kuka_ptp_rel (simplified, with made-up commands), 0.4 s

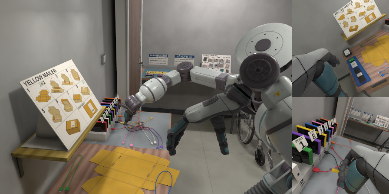R joints 122 50 -114 91 -122 88 -31, 811 -441 77, 27 0 -96, -11 -99 -3, 0, tips 24 53 134, 27 69 136, 9 56 78. L joints 25 82 51 130 92 -101 35, 458 449 479, 0 0 -100, -100 0 0, 119, tips 21 14 152, 30 -130 154, 6 -130 154. Torso joints 422. Base. Camera 566 998 825, 7 -94 -35, -100 -8 2

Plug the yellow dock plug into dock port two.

R: PTP_REL {A1 -3.96, A2 -6.57, A3 0.08, A4 -8.43, A5 -1.46, A6 -4.53, A7 -0.70}
R: GRIP(0.3)
R: SET_thumb({thumb_x 0.4, thumb_y 4.4, thumb_z -3.6})
R: SET_index({index_x 0.4, index_y -4.2, index_z -2.7})
L: PTP_REL {A1 0.12, A2 0.08, A3 0.13, A4 0.02, A5 0.14, A6 -0.09, A7 0.07}
SET_torso({t1 -0.8})
